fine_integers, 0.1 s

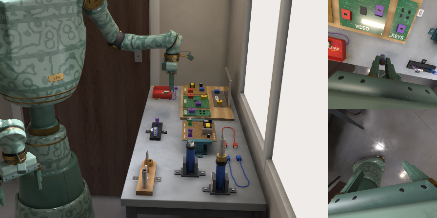R 318 -261 798, 0 0 -100, 0 -100 0, 110. L 225 525 946, 0 0 -100, 67 -74 0, 17. Base. Camera 1349 -665 1501, -65 66 -38, 71 70 0
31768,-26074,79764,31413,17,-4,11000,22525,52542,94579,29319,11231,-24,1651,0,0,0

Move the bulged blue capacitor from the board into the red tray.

31795,-26096,79769,31409,18,3,11000,17900,55684,94546,29354,11266,-88,0,-2,3,1
